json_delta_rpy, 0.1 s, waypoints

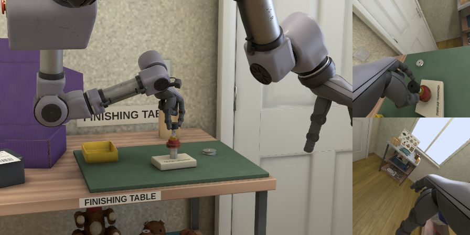R 487 -386 271, 0 0 -100, 100 0 0, 96, tips 15 -12 123, 26 105 124, 5 106 125, -16 106 122, -40 102 103. L 394 393 151, 1 2 -100, -70 -71 -2, 21, tips 14 -22 124, 23 -72 126, 5 -44 64, -12 -42 57, -27 -39 52. Base. Camera -78 -1260 524, 27 94 -20, 96 -28 0

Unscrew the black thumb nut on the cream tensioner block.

{"right": {"position": {"x": -0.1, "y": 0.1, "z": 1.1}, "rotation": {"roll": -0.1, "pitch": 0.0, "yaw": 0.0}}, "left": {"position": {"x": 1.7, "y": 0.7, "z": 0.1}, "rotation": {"roll": 0.0, "pitch": -0.5, "yaw": -27.9}, "thumb": {"thumb_x": 0.1, "thumb_y": 0.3, "thumb_z": 0.0}, "index": {"index_x": -0.3, "index_y": 0.0, "index_z": 0.2}, "middle": {"middle_x": 0.0, "middle_y": 1.5, "middle_z": 7.2}, "ring": {"ring_x": 0.0, "ring_y": 1.0, "ring_z": 5.7}, "little": {"little_x": 0.0, "little_y": 1.0, "little_z": 5.1}}, "base": {"forward": -0.1, "left": 0.4, "turn_left": 0.0}}
